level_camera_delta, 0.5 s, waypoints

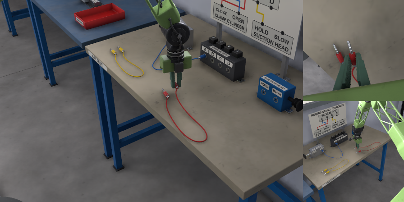R 55 824 1238, 0 100 0, 96 0 28, 13. Base. Camera 853, -3 58 81, 100 5 0

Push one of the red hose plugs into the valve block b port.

R538468574500577500487 B500500500
